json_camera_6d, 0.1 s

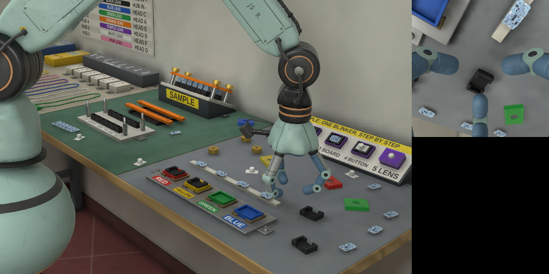R 162 105 1057, -1 93 37, 73 -24 64, 48, tips 0 -32 133, 27 16 133, -29 16 134. Base. Camera 1327, 0 -93 -36
{"arm": {"position": [0.162, 0.105, 1.057], "rotation": [-0.682, -0.274, 0.678, 0.731, -0.242, 0.638], "gripper": 0.048, "thumb": [0.000, -0.032, 0.133], "index": [0.027, 0.016, 0.133], "middle": [-0.029, 0.016, 0.134]}, "base": [0.000, 0.000, 0.000]}

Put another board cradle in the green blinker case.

{"arm": {"position": [0.196, 0.118, 1.046], "rotation": [-0.688, -0.260, 0.678, 0.726, -0.244, 0.643], "gripper": 0.048, "thumb": [0.000, -0.032, 0.134], "index": [0.028, 0.016, 0.133], "middle": [-0.029, 0.016, 0.134]}, "base": [0.000, 0.000, 0.000]}
